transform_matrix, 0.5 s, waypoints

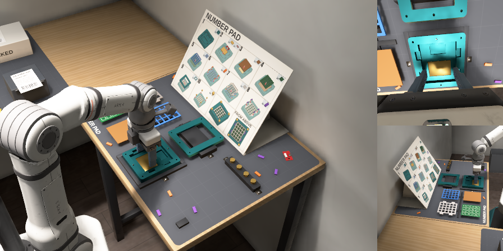R 345 217 43, 0 0 -100, 21 -98 0, 63. Camera 134 -634 985, 27 67 -69, 93 -38 0
matrix: 0.978 0.207 -0.001 0.345 0.207 -0.978 -0.002 0.217 -0.002 0.002 -1.000 0.043; gripper: 0.063

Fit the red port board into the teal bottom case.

matrix: 0.994 0.112 -0.002 0.426 0.112 -0.994 0.000 0.172 -0.002 -0.001 -1.000 0.072; gripper: 0.046
